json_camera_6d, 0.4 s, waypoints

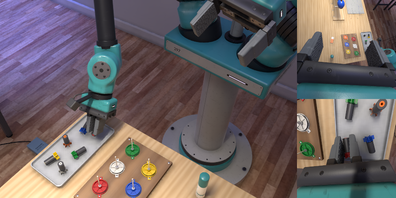R -160 88 905, -19 93 30, -89 -29 35, 15. L 121 -99 503, -67 74 0, -63 -58 52, 94. Camera 769, 0 -69 -72
{"right": {"position": [-0.160, 0.088, 0.905], "rotation": [-0.417, 0.200, -0.887, -0.889, -0.294, 0.351], "gripper": 0.015}, "left": {"position": [0.121, -0.099, 0.503], "rotation": [-0.384, -0.348, -0.855, -0.630, -0.578, 0.518], "gripper": 0.094}}

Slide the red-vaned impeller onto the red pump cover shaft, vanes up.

{"right": {"position": [-0.157, 0.080, 0.863], "rotation": [-0.802, 0.071, -0.594, -0.566, -0.411, 0.715], "gripper": 0.000}, "left": {"position": [0.121, -0.099, 0.503], "rotation": [-0.383, -0.348, -0.855, -0.631, -0.578, 0.518], "gripper": 0.094}}
